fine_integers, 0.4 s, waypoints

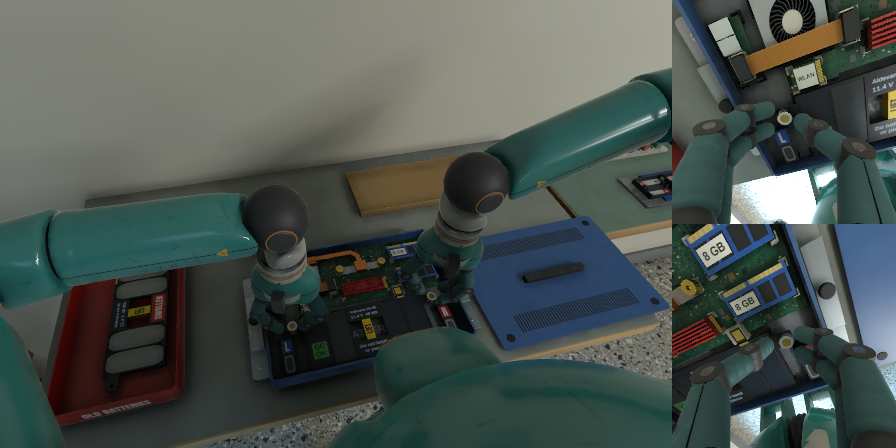R 332 -115 49, 0 1 -100, -38 -93 -1, 19, tips 0 -19 145, 12 18 147, -12 17 147. L 331 117 46, 0 0 -100, -38 -92 0, 19, tips 0 19 146, 12 -17 146, -12 -17 146. Base. Camera 49 127 592, 63 -17 -76, -24 -97 2
33232,-11458,4900,-30723,6051,8,1928,0,-1893,14529,1151,1757,14656,-1152,1732,14680,33124,11671,4602,30807,-6111,-71,1867,0,1863,14564,1151,-1724,14649,-1151,-1704,14645,0,0,0

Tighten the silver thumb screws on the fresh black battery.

32996,-11448,4805,-30269,-8030,-65,1973,0,-1866,14541,1151,1780,14668,-1151,1681,14663,33328,11673,4662,30398,7976,-45,1864,0,1894,14517,1152,-1774,14665,-1151,-1709,14636,-41,-1,1
